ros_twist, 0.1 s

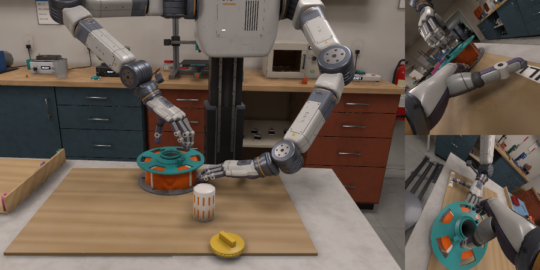R 366 -240 925, 1 0 -100, 47 88 1, 87, tips 15 -4 124, 21 98 126, 4 98 126, -13 98 122, -28 98 106. L 425 -99 788, -15 -38 -91, 35 84 -41, 94, tips 120 -12 55, 22 -119 118, 4 -124 121, -13 -120 116, -34 -118 92. Base. Camera 1322 -275 1280, -94 12 -33, 12 99 1

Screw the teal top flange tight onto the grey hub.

right_twist: {linear: {x: 0.000, y: 0.000, z: 0.000}, angular: {x: 0.00, y: 0.00, z: 0.00}}
right_gripper: {position: 0.087}
right_thumb: {thumb_x: 0.000, thumb_y: 0.000, thumb_z: 0.000}
right_index: {index_x: 0.000, index_y: 0.000, index_z: 0.000}
right_middle: {middle_x: 0.000, middle_y: 0.000, middle_z: 0.000}
right_ring: {ring_x: 0.000, ring_y: 0.000, ring_z: 0.000}
right_little: {little_x: 0.000, little_y: 0.000, little_z: 0.000}
left_twist: {linear: {x: 0.000, y: 0.000, z: 0.000}, angular: {x: 0.00, y: 0.00, z: 0.00}}
left_gripper: {position: 0.078}
left_thumb: {thumb_x: 0.000, thumb_y: 0.000, thumb_z: 0.000}
left_index: {index_x: 0.000, index_y: 0.000, index_z: 0.000}
left_middle: {middle_x: 0.000, middle_y: 0.000, middle_z: 0.000}
left_ring: {ring_x: 0.000, ring_y: 0.000, ring_z: 0.000}
left_little: {little_x: 0.000, little_y: 0.000, little_z: 0.000}
cmd_vel: {linear: {x: 0.000, y: 0.000}, angular: {z: 0.00}}
